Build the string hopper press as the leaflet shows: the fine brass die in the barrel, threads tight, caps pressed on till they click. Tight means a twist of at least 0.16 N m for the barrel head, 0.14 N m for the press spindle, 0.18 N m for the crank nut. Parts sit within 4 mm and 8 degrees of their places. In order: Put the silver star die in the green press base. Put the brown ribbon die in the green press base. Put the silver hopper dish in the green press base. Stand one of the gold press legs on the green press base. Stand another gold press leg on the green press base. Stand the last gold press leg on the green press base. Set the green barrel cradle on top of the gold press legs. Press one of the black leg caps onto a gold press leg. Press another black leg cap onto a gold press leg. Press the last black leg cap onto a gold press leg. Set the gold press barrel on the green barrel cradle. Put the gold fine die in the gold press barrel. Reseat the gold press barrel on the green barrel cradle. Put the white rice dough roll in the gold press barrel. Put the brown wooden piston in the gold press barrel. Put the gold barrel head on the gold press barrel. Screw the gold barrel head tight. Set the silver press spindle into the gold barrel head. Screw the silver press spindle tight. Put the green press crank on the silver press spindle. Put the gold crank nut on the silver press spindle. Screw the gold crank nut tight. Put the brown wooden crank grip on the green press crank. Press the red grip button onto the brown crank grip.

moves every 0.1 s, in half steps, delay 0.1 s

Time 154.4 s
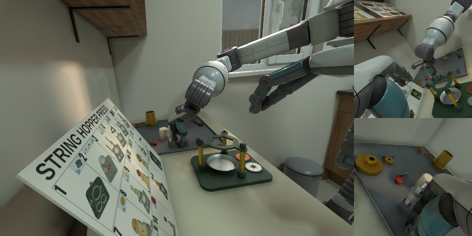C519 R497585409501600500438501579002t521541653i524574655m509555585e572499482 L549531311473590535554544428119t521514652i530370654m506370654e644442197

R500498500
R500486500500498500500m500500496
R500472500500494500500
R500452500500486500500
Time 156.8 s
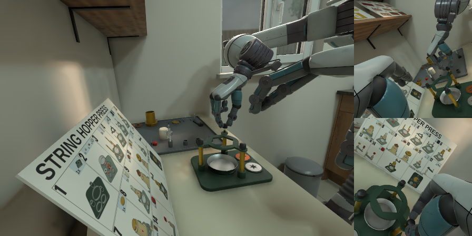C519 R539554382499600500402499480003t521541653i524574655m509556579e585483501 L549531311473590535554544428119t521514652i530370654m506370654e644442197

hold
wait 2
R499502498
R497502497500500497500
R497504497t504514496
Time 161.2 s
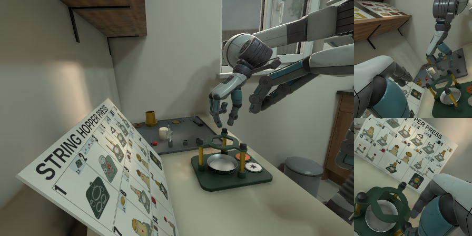C519 R539554381500600499402500480010t520537653i523579655m509554588e584483501 L549531311473590535554544428119t521514652i530370654m506370654e644442197

Rt500480503i499524502m499502524
Rt500464502i506538501m497532557
Rt501460498i509535499m498558560
Rt501468495i508527496m501572539
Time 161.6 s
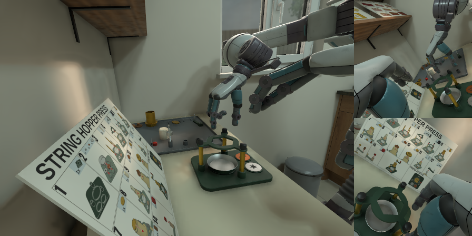C519 R539554381500600499402500480072t521504656i528615657m506579643e584483501 L549531311473590535554544428119t521514652i530370654m506370654e644442197

Rt501482496i506515496m503543512
Rm503525501
Ri502503499
Rt500505502i500498501m500499500
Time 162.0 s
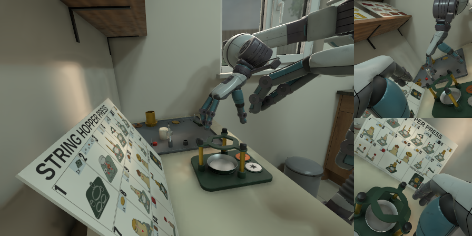C519 R539554381500600499402500480119t522486652i534630653m509628655e584483501 L549531311473590535554544428119t521514652i530370654m506370654e644442197

R491496511t500509501i500492501m500492499
R480490526t500512501i500489501m500489499
R467484542t500512500i500488500m500490500
R457482554500502500500i500490499m500490500e533478532
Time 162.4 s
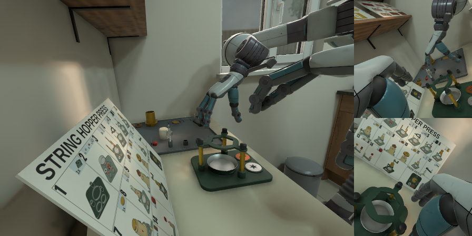C519 R535552385500600500402500480100t522498654i533618655m509618654e587481504 L549531310473590535554544429119t521514652i530370654m506370654e644442197

R445484567500504500500i500490500m500489501e537480534
R435492578500504500500t499501498i500490500m500489500e543482540
R432502586500504500500t499504499i500494500m500495500e543490537
R429502589t500508500i500495500m500496500e540492531
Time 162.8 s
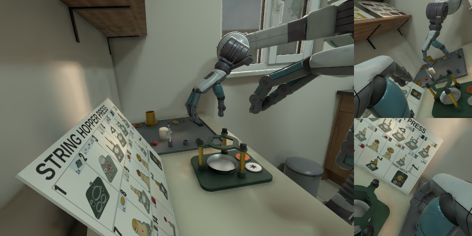C519 R523550401501600500402501482081t521504653i533606655m509605655e595478511 L549532310473590535554544429119t521514652i530370654m506370654e644442197

R429506589500504500500t500505500m500498500e535494525
R429508589t500506500e528494520
R428508587500504500500t500504500i500497500m500498499e523494517
R428508587500504503500t500501500i500499500m500499500
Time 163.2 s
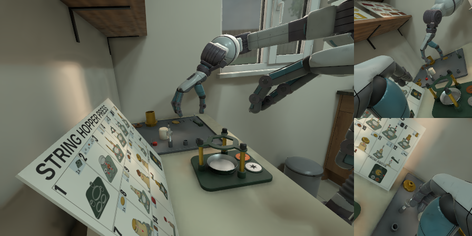C519 R508552419502600500401502484072t521511653i533603655m509603654e601476515 L549532311473590535554544429119t521514652i530370654m506370654e644442197

R428504587500504503500t500501500m500501500
R429508589501504502500t500501500m500501500
R429506589501504502500e500496500
R428508587501504502500e499496498
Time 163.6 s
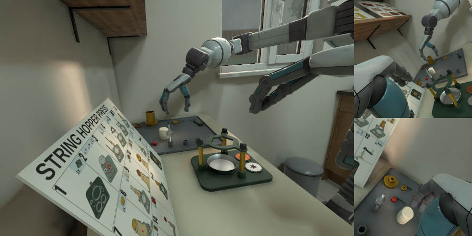C519 R492553438501600500401501487071t521512653i533603655m509604654e603476517 L549531311473590535554544428119t521514652i530370654m506370654e644442197

R428506587498504501500e495498497
R429508586498504501500e488502492
R430508588501504502500e486504491
R428504587501504502500e480504486
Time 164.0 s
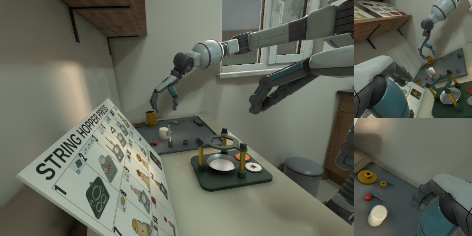C519 R477555456501600499401501489070t521512653i533603655m509604654e601476515 L549531311473590535554544429119t521514652i530370654m506370654e644442197

R428506587501504502500e477506483
R429510586501504502500e472508480
R432506581501504502500e469508477
R441508575501504502500e468510475
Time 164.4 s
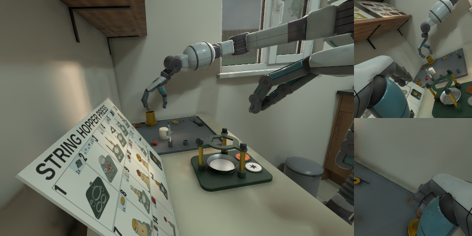C519 R463556474502600499400502492070t521512653i533603655m509604654e595478511 L549532311473590535554544428119t521514652i530370654m506370654e644442197

R448508565
R457512554501504502500
R469520538
R480524523
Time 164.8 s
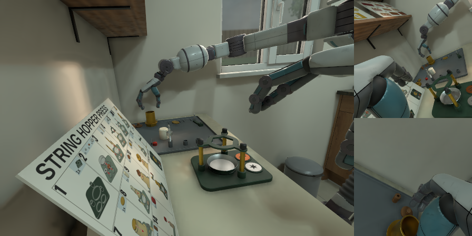C519 R453559485501600499400501494070t521512653i533603655m509604654e589480505 L549532311473590535554544428119t521514652i530370654m506370654e644442197

R492520509
R497510503
hold
hold
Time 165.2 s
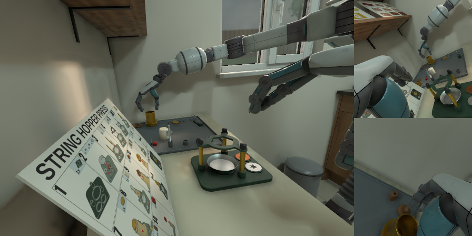C519 R452561487501600500400501494070t521512653i533603655m509604654e588482504 L549531311473590535554544428119t521514652i530370654m506370654e644442197

hold
hold
R503512500
R504524499
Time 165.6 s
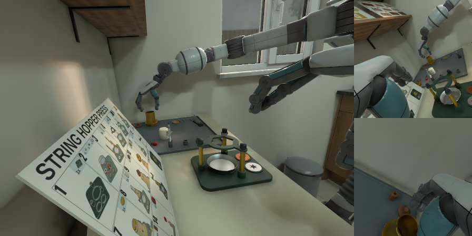C519 R452562486501600500400501494070t521512653i533603655m509604654e588482504 L549531311473590535554544429119t521514652i530370654m506370654e644442197

R504534499
R500536500501500502500
R500530500
R500524500
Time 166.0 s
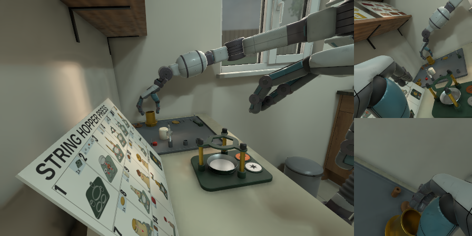C519 R453569486500600500400500494070t521512653i533603655m509604654e588485504 L549532311473590535554544428119t521514652i530370654m506370654e644442197

hold
R500504500
hold
hold
Rt500502500i500498500m500499500
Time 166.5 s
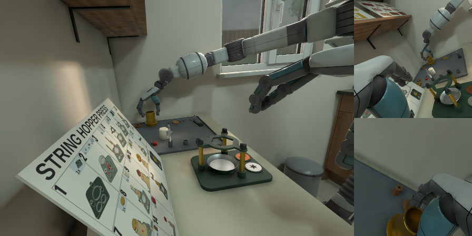C519 R453570486500600500400500494070t521513653i533603655m509604654e588486503 L549532311473590535554544428119t521514652i530370654m506370654e644442197

Rt500505500i500495500m500495500
Rt500505500
Rt500505500i500495500m500495500
Rt500504500i500495500m500495500
Rt500504500i500495500m500495500
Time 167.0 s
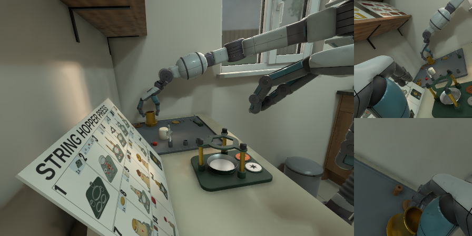C519 R453570486500600500400500494058t522518653i533596655m509598654e588486504 L549532311473590535554544428119t521514652i530370654m506370654e644442197

Rt500504500i500495500m500495500
Rt500504500i500495500m500496500
Rt500499500i500499500m500501500
Rt500510499i500495499m500496499
Rt501522496i499490498m500491497
Rt502531493i499485497m499486496
hold
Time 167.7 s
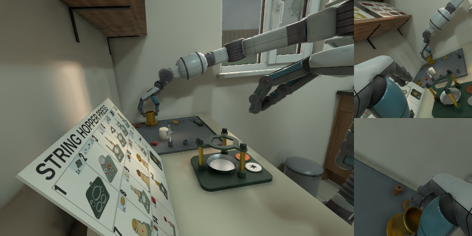C519 R453571486500600500400500494050t522522653i534592654m509593654e588486504 L549532311473590535554544428119t521514652i530370654m506370654e644442197

Rt502530493i498484497m499485496
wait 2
Rm500486497
R500498500
R502486499e500486503
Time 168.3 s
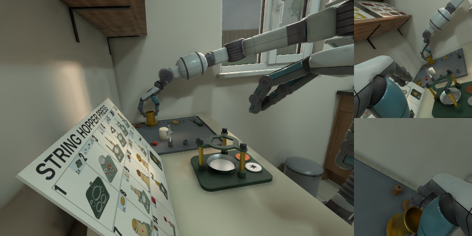C519 R453570486500600500400500494049t521523653i534592654m508592654e588486504 L549532311473590535554544428119t521514652i530370654m506370654e644442197

R503474495
R511460479500496500500
R525458462500494500500
R539452442500492500500
